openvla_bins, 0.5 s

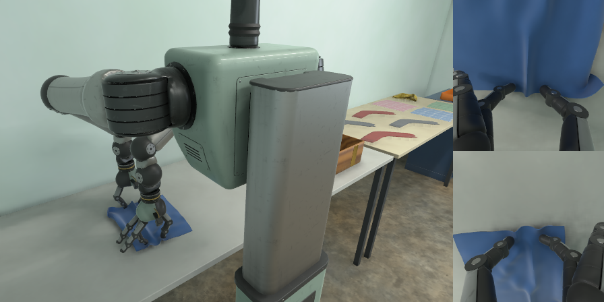R -240 283 994, -4 92 38, -84 18 -51, 41, tips 0 -33 144, 23 103 129, 0 26 146, -23 103 129. L -366 199 1179, 1 91 41, -84 22 -49, 40, tips 0 28 145, 23 -99 132, 0 -30 147, -23 -103 129. Base. Camera 684, 2 -91 -41

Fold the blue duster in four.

123 129 125 127 128 128 57 128 130 128 128 128 128 128 124 128 128 128 128 123 129 125 129 129 127 49 128 122 128 128 128 128 128 133 128 128 128 128 128 128 128
